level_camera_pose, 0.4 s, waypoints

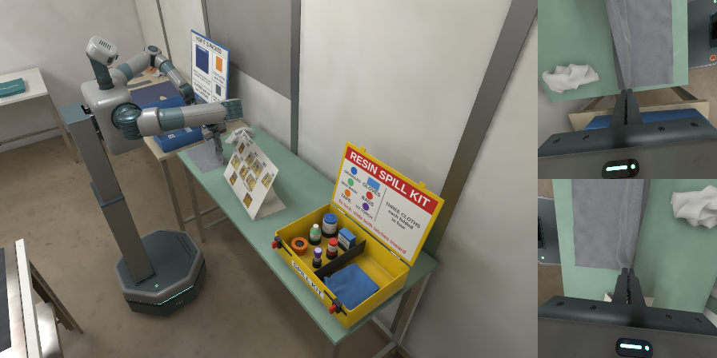R -329 1128 1693, 11 98 13, 84 -16 51, 3. L -470 1093 1899, 17 98 5, -84 17 -51, 2. Base. Camera 2094, -2 63 78, 100 4 0
R418782673511598513584484551003 L383773725517598505416517449002 B500500500

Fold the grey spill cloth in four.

R412788670518597518583475550006 L376780721523597509417525450000
